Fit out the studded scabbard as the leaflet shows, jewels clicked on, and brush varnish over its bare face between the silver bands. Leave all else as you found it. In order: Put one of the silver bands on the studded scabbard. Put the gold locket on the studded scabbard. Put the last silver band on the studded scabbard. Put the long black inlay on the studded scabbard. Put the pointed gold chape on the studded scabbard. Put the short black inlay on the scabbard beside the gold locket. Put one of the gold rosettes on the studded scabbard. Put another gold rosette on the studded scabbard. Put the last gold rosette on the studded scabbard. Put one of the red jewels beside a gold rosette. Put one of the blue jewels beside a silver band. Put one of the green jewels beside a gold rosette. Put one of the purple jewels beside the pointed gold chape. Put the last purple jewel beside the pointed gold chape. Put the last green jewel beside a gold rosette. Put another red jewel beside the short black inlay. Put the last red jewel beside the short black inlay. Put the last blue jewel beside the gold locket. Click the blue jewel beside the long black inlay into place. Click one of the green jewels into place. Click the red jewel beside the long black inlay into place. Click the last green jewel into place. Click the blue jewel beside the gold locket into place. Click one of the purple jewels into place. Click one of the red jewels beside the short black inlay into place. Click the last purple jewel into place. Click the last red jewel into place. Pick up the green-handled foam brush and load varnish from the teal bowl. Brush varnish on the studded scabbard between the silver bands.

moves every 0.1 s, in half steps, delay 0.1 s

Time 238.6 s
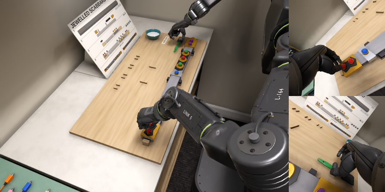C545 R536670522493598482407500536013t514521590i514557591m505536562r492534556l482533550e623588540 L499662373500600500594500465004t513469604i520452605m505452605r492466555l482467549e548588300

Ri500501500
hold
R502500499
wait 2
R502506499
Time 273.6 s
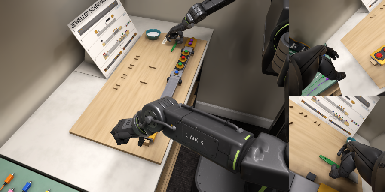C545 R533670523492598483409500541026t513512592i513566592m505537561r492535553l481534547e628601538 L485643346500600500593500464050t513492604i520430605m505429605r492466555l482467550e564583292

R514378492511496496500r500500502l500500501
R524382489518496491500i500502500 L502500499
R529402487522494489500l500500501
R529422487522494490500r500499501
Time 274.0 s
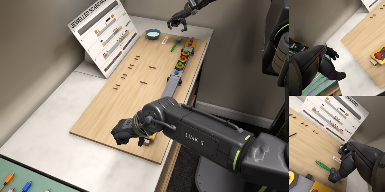C545 R536650522496600491408500539034t513508592i513571593m505537562r492535555l481534549e631594539 L485643346500600500593500464050t513492604i520430605m505429605r492466555l482467550e564583292

R524446489519494493500
R516464492513496495500
R509480496507498497500l501500501
R506492498
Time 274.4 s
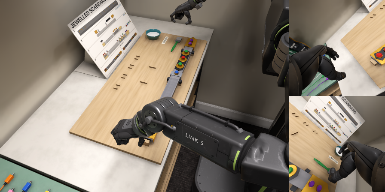C545 R539643520499600500407499536034t513508592i513571593m505537562r492534556l482534549e632592539 L485643346500600500593500464050t513492604i520430605m505429605r492466555l482467549e564583292

hold
Rl500499500
hold
hold
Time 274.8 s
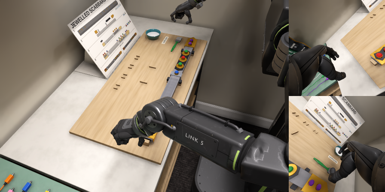C545 R540643520500600500407500536034t513508592i513571593m505537562r492534556l482533550e632592539 L485643346500600500593500464050t513492604i520430605m505429605r492466555l482467549e564583292

hold
hold
hold
hold
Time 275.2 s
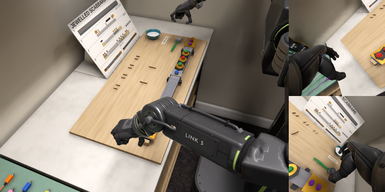C545 R540643520500600500407500536034t513508592i513571593m505537562r492534556l482533550e632592539 L485643346500600500593500464050t513492604i520430605m505429605r492466555l482467550e564583292

hold
hold
hold
hold
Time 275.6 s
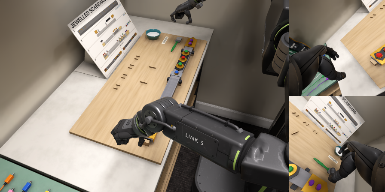C545 R540643520500600500407500536034t513508592i513571593m505537562r492534556l482533550e632592539 L485643346500600500593500464050t513492604i520430605m505429605r492466555l482467550e564583292

hold
hold
hold
hold
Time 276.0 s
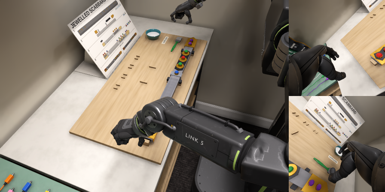C545 R540643520500600500407500536034t513508592i513571593m505537562r492534556l482533550e632592539 L485643346500600500593500464050t513492604i520430605m505429605r492466555l482467550e564583292

done
